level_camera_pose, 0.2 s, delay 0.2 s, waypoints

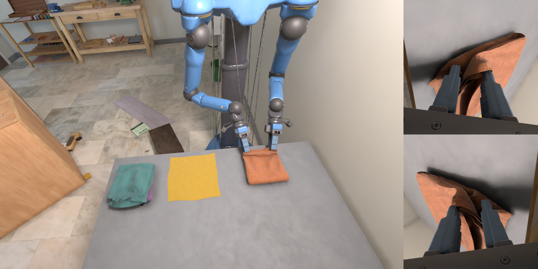R 185 799 614, 21 69 -69, -4 72 70, 30. L 323 798 622, -13 68 -72, 4 -72 -69, 30. Base. Camera 1643, -5 73 68, 100 6 0
R546700404521569431496572570030 L581700405487568428504428431030 B500500500

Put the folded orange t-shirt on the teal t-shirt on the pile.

R546698406521569431496571570030 L581698408487569429504428430030
